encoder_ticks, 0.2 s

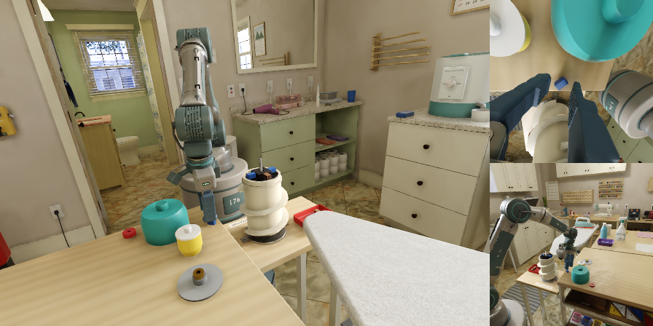R joints 37 29 97 -3 68 -101, 423 -312 150, -22 11 -97, -88 40 25, 36. Torso joints 70. Camera 947 -611 481, -71 62 -34, 68 73 -9
2470,2378,3153,2015,2818,895,36,70

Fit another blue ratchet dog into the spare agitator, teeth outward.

2498,2384,3153,2080,2819,1109,36,70
